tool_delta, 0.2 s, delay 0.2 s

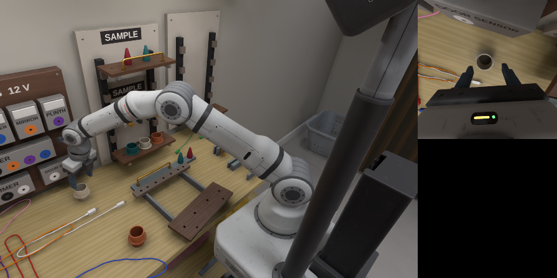R -424 698 722, -16 99 7, 39 0 92, 65. Base. Camera 793, 4 55 83, 100 -8 0

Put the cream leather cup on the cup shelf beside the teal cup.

R507493515500501500500 B500500500
